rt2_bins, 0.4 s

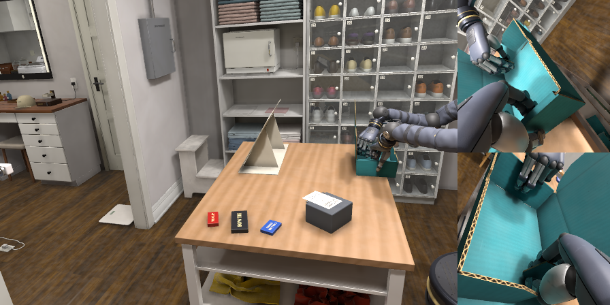R 599 -105 858, 16 8 -98, 39 91 14, 0, tips 13 40 123, 20 52 126, 5 53 124, -13 53 121, -27 53 109. L 567 106 880, 24 6 -97, 0 100 6, 14, tips 15 -33 123, 23 -63 124, 6 -62 124, -10 -41 60, -21 -39 55. Base. Camera 725 1599 1523, 31 -88 -36, -95 -31 -7

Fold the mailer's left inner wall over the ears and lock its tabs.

0 128 128 128 128 128 128 255 128 128 128 128 128 128 128 128 128 128 128 128 128 128 128 127 130 129 81 128 128 255 128 127 128 128 130 128 127 130 128 128 127 127 128 127 127 128 128 128
